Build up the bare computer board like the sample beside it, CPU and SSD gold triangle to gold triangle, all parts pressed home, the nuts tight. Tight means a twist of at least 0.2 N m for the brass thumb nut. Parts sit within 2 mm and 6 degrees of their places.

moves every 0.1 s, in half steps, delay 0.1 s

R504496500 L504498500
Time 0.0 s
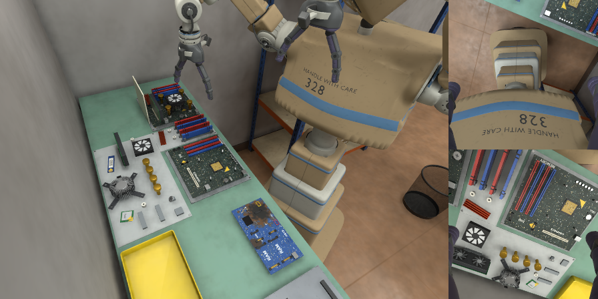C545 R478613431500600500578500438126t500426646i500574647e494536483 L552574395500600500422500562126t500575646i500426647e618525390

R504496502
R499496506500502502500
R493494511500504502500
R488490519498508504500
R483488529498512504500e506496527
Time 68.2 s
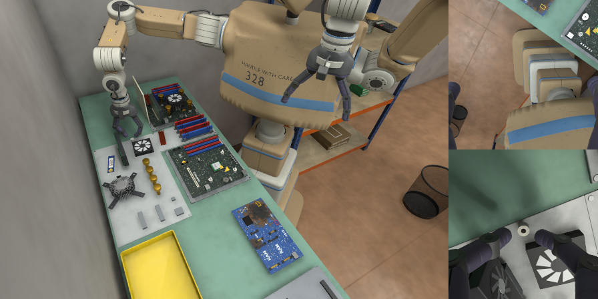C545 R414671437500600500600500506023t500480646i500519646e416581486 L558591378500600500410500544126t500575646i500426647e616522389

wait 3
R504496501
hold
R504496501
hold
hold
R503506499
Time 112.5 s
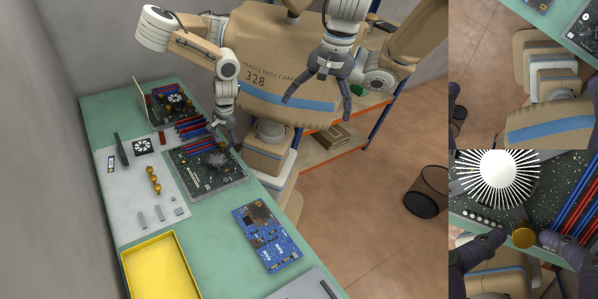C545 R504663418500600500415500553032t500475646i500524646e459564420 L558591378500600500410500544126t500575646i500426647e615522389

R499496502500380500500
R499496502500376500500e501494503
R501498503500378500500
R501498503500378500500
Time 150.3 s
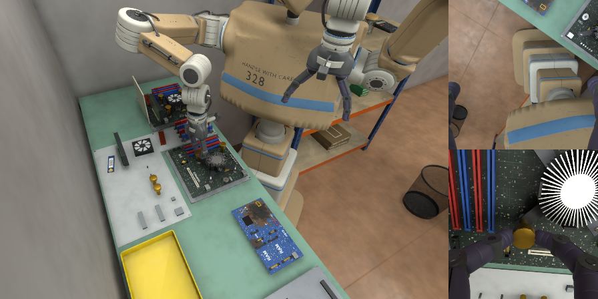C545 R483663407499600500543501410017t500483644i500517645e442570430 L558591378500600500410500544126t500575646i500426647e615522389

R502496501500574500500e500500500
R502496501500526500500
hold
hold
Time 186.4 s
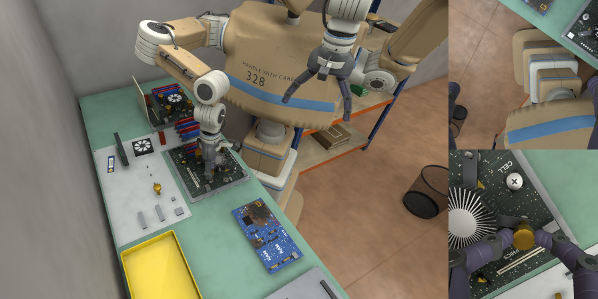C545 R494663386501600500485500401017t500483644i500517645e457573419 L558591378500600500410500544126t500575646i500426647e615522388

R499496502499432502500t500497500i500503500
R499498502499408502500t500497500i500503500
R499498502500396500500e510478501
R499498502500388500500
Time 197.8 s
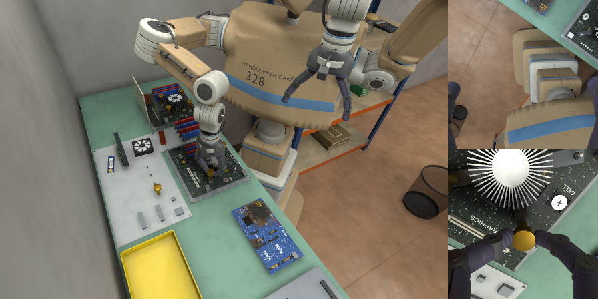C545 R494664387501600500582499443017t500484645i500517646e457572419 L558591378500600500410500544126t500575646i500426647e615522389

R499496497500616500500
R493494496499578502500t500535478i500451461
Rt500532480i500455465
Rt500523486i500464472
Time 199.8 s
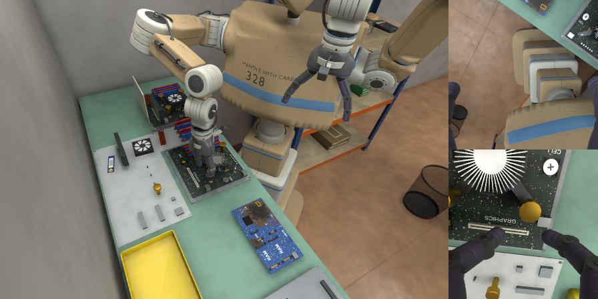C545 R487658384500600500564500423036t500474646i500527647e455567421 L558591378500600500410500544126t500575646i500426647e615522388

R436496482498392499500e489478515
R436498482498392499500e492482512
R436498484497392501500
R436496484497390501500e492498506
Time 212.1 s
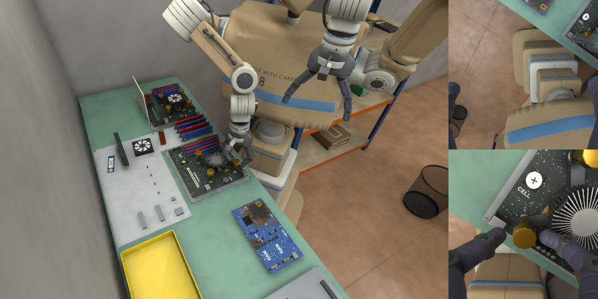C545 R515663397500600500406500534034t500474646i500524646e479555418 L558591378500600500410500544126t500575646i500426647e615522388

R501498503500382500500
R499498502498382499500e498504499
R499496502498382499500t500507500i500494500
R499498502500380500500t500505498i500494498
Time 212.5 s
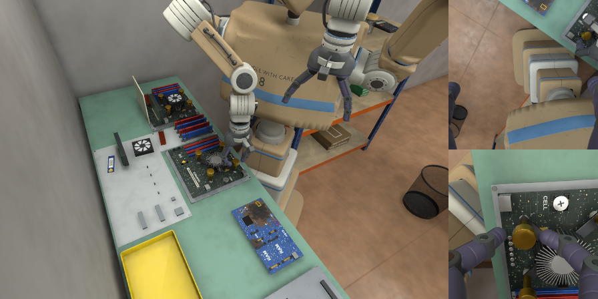C545 R515663397500600500413501451033t500475646i500524646e480555418 L559591378500600500410500544126t500575646i500426647e615522388

R499498502500386500500t500520493i500472489
R499498502500416500500t500505500i500496500
R499496504500454500500t500506498i500491497
R499496504500524500500t500523489i500467483
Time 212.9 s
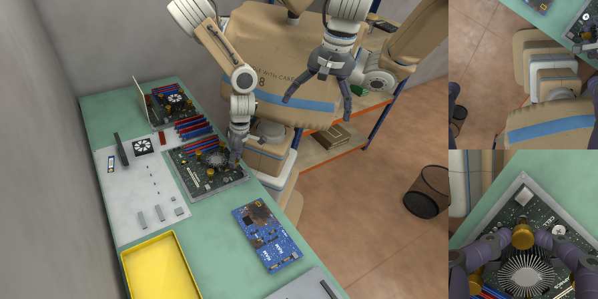C545 R515663397500600501466500406020t500481646i500518646e482552419 L559591378500600500410500544126t500575646i500426647e615522389

R499498502500588500500t500538475i500450460
R499498502500616500500t500540472i500447454
R499498502500620500500t500541472i500447454
R499496502500622500500t500540472
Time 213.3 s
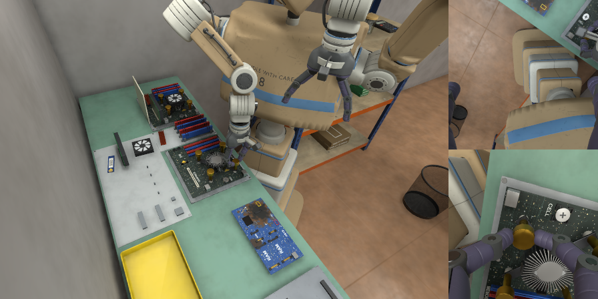C545 R515663397500600501418501442017t500483644i500517645e480555418 L558591378500600500410500544126t500575646i500426647e615522388

R499496502500624500500
R499498502500622500500
R501498504499624502500e489516495
R501496504499624502500
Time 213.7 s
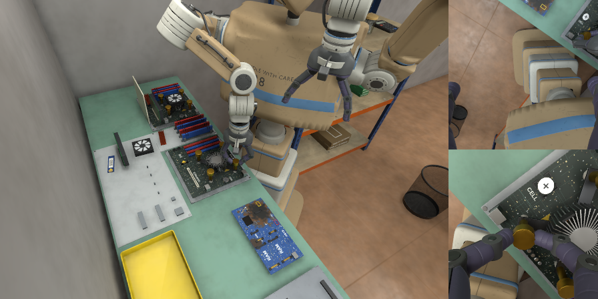C545 R515663397500600500404500528017t500484644i500517645e475560416 L558591378500600500410500544126t500575646i500426647e615522389

R501496503500622500500
R501496503501624498500
R501496503500620500500
R503498503500622500500e493518496
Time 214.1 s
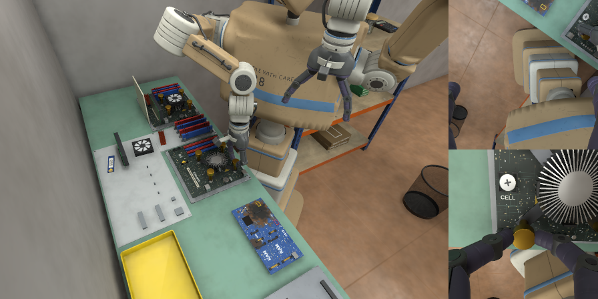C545 R515663397500600500463500593017t500484644i500517645e473564415 L558591378500600500410500544126t500575646i500426647e615522388

R503496503500622500500
R503496503500622500500
R504496501500622500500
R504496501500624500500
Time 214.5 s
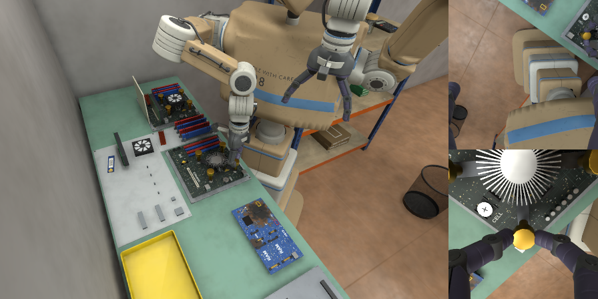C545 R515663397500600500549500587017t500484644i500517645e471568414 L558591378500600500410500544126t500575646i500426647e615522388

R504496501500622500500e498502499
R502496501500622500500e502496501
R502496501500622500500e504494501
R502496501500620500500e502496501
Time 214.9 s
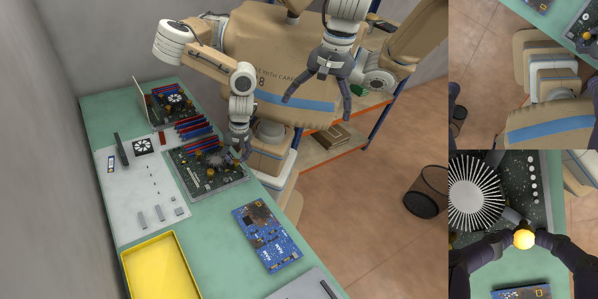C545 R515663398500600501599500516017t500484644i500517645e470570414 L558591378500600500410500544126t500575646i500426647e615522388

R502496501500622500500
R503498499500622500500e500498500
R501496498500624500500
R500496500499622502500e496508499
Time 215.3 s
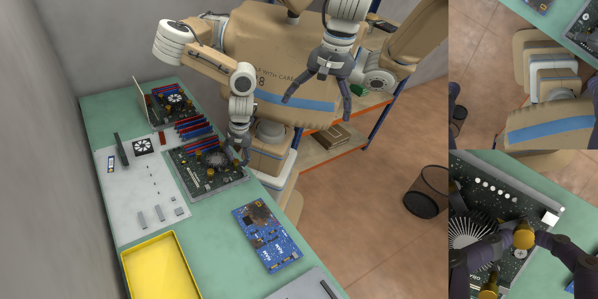C545 R515663398500600501575500433017t500484644i500517645e470570414 L558591378500600500410500544126t500575646i500426647e615522388

R500496500499616502500
R500496500500574500500
hold
R500496500498504499500
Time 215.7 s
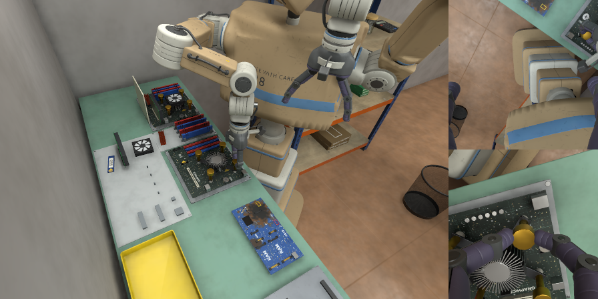C545 R515663398501600501518501402017t500484644i500517645e469573414 L558591378500600500410500544126t500575646i500426647e615522388

hold
hold
R500496500500498500500t500532482i500455469
R500496500500490500500t500512495i500482493
R500496500500464500500t500499500i500501500
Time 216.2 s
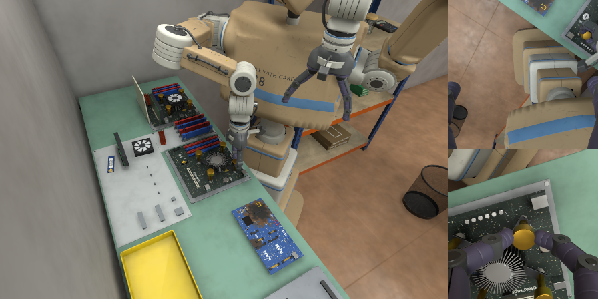C545 R515663398501600500518500402017t500483644i500517645e469573414 L558591378500600500410500544126t500575646i500426647e615522388

R500498500500432500500t500497500i500503500
R499498502500408500500t500497500i500504500e508482502
R499498502500394500500
R499498502498390499500
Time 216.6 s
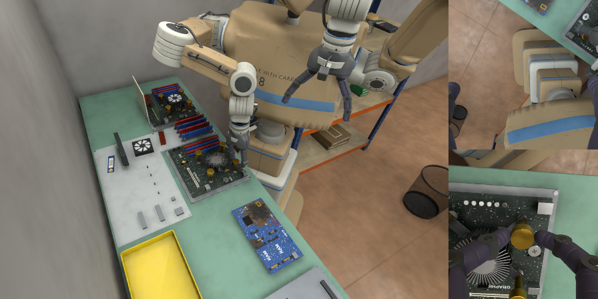C545 R515663397500600501558500419024t500479645i500519645e470571414 L558591378500600500410500544126t500575646i500426647e615522388

R501498503498386499500e507478504
R499496504500386500500
R499496504500388500500
R499498502500386500500t500499500i500501500
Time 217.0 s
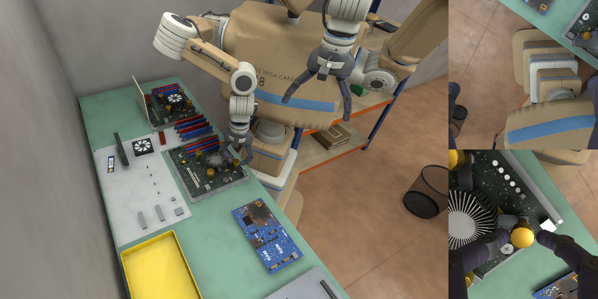C545 R515663397500600500599500487026t500478645i500521645e472566415 L558591378500600500410500544126t500575646i500426647e615522388

R499498502500386500500t500498501i500502501e513480504
R501496503500388500500t500497501i500503501
R501498503498386499500
R499498502498386499500
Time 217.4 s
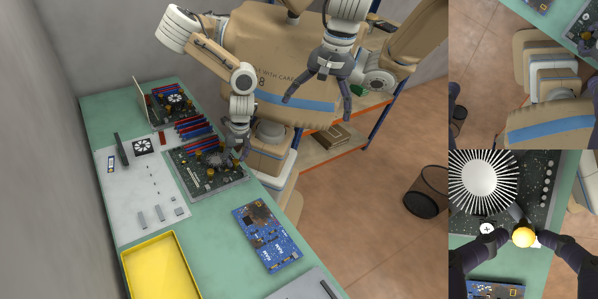C545 R515663397500600501577500564029t500477646i500523646e474562416 L558591378500600500410500544126t500575646i500426647e615522388

R499498502500388500500e513478506
R499498504500386500500
R499496502500386500500
R499496502500386500500
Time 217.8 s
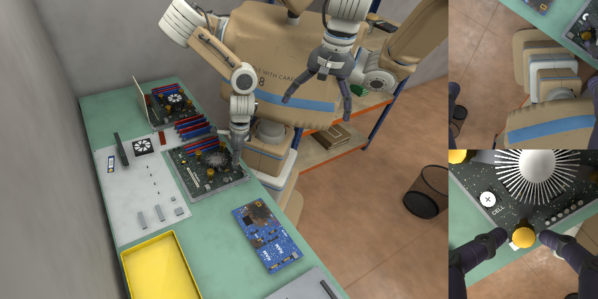C545 R515663397500600500505500600032t500476646i500524646e477558417 L558591378500600500410500544126t500575646i500426647e615522388

R499498502500386500500
R501498504501386498500e504496501
R499498502499388497500
R499498502498388499500e498500499
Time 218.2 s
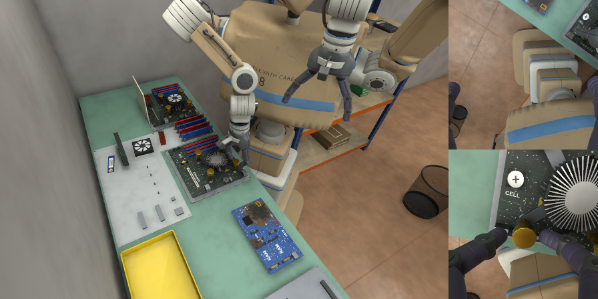C545 R515663397500600501429499570032t500476646i500524646e479555418 L559591378500600500410500544126t500575646i500426647e615522388

R499498502498388499500
R501498503500388500500e496506499
R501498504500386500500
R499498504500388500500e498502499
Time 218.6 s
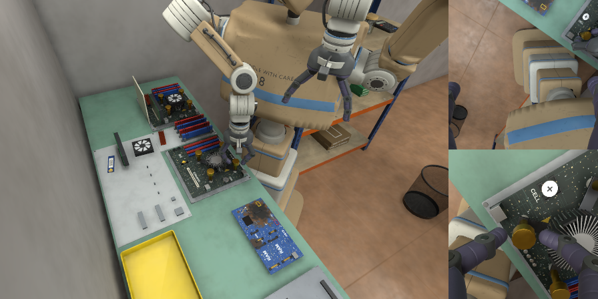C545 R515663397500600500400500495032t500476646i500524646e479555418 L558591378500600500410500544126t500575646i500426647e615522388

R499496502498388499500t500505500i500495500
R500496500498388499500t500504499i500494499
R499498502500392500500t500519493i500473489
R499498502500420500500t500504500i500496500
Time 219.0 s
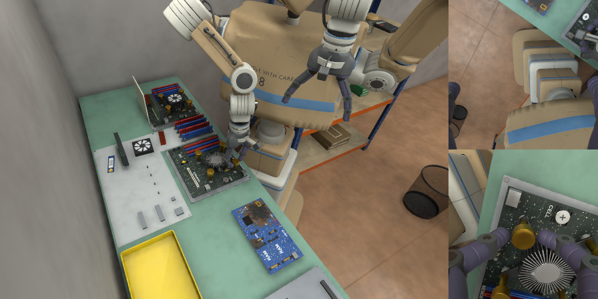C545 R515663397500600500436500423025t500479646i500521646e480554418 L558591378500600500410500544126t500575646i500426647e615522388

R501498503500458500500t500506498i500490497
R499498502500524500500t500523489i500467482
R499498502500586500500t500537476i500449460
R499498502500616500500t500540472i500447454
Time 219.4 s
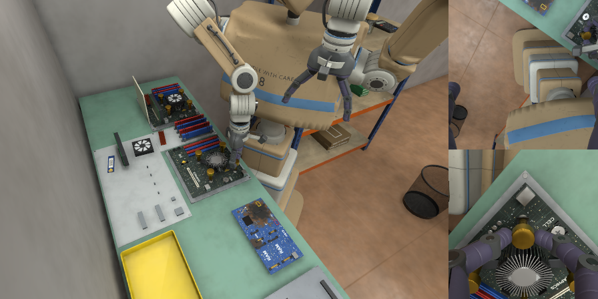C545 R515663397500600500460500408018t500482645i500517645e482553419 L559591378500600500410500544126t500575646i500426647e615522388

R499498502500622500500t500540472i500447454
R499496502500624500500
R501496503500624500500t500539473
R501496503500622500500
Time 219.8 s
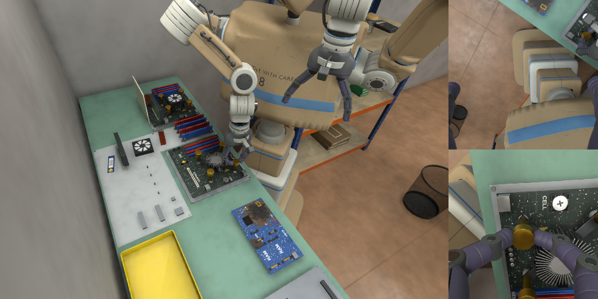C545 R515663397500600500404500472017t500483644i500516645e477558417 L558591378500600500410500544126t500575646i500426647e615522388

R501496503500624500500
R501496503500622500500
R501496503500622500500e487518496
R501496503500622500500
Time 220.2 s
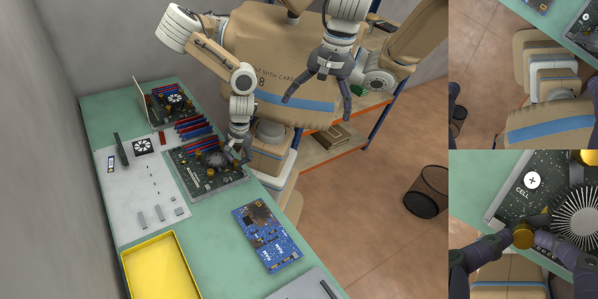C545 R515663397500600501418500557017t500483644i500516645e474563415 L558591378500600500410500544126t500575646i500426647e615522388

R501496503500622500500
R501496503500620500500
R501496503500620500500e495520496
R504496501500624500500
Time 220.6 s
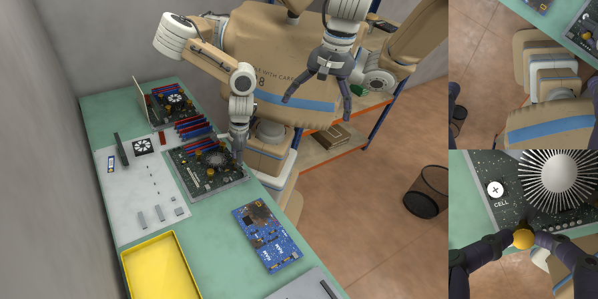C545 R515663397500600501493499600017t500483644i500516645e471567415 L558591378500600500410500544126t500575646i500426647e615522388

R502496501500624500500
R502496501500620500500e498504499
R502496501499624502500e504498499
R502496501499624502500e504500499
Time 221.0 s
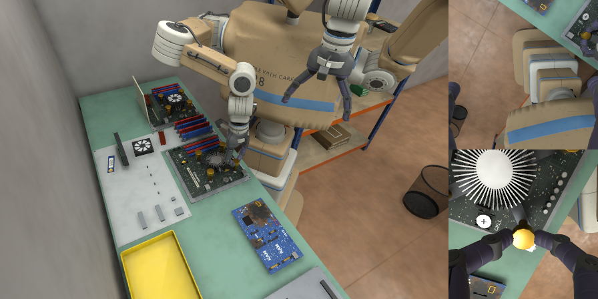C545 R515663398501600501573499568017t500483644i500516645e470570414 L558591378500600500410500544126t500575646i500426647e615522388

R502496501500620500500e502496501
R502496501500622500500
R502496501500624500500e500500500
R500496500500622500500e499494502
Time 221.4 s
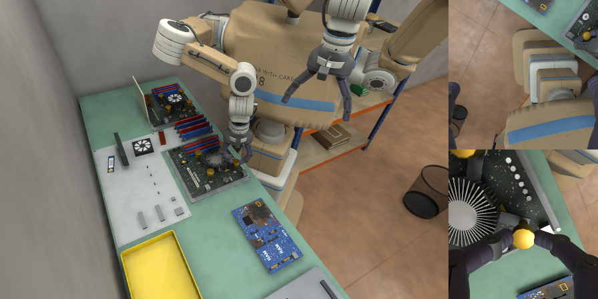C545 R515663398500600501599500485017t500483644i500516645e470571414 L558591378500600500410500544126t500575646i500426647e615522388

R500496500500624500500
R500496500499624502500e496506499
R500496500499612502500e500496500
R500496500500572500500
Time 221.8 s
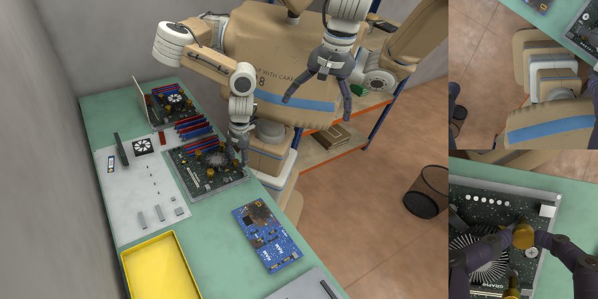C545 R515663398500600501550500413017t500483644i500516645e470571414 L558591378500600500410500544126t500575646i500426647e615522388

R500496500500528500500
hold
hold
R499496502500496500500t500531482i500455469
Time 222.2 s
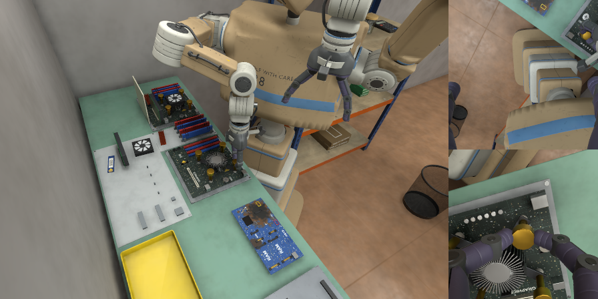C545 R515663397500600500518500402017t500483644i500516645e470571414 L558591378500600500410500544126t500575646i500426647e615522388

R499496502500490500500t500512496i500482493
R499496502500464500500t500499500i500501500
R499496502500432500500t500497500i500503500e508486502
R499498502500408500500i500503500
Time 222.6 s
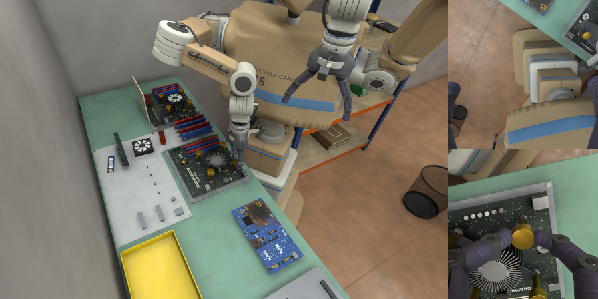C545 R515663397500600500530500405019t500481645i500517645e470571414 L558591378500600500410500544126t500575646i500426647e615522388

R501498503500394500500
R499498502498390499500t500500499e509478505
R499498502498388499500
R499496502500388500500
